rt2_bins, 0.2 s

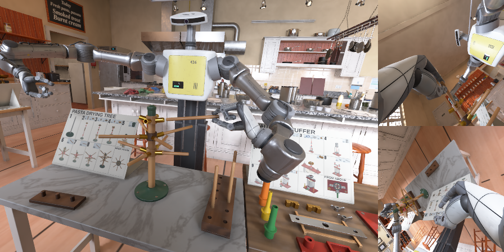R 485 -551 379, -23 97 -3, 32 4 -95, 13, tips 15 30 134, 17 71 136, 7 47 80, -11 43 71. L 560 216 346, -28 -94 -18, 26 10 -96, 0, tips 17 -39 134, 17 -61 135, 7 -48 68, -11 -46 61. Base. Camera 1145 251 471, -94 -20 -27, -23 97 6

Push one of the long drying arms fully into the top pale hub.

0 128 128 128 128 128 128 223 128 128 128 128 128 128 128 128 128 128 128 128 127 126 128 130 128 130 255 129 128 129 128 128 128 128 128 128 128 128 128 128 128 128
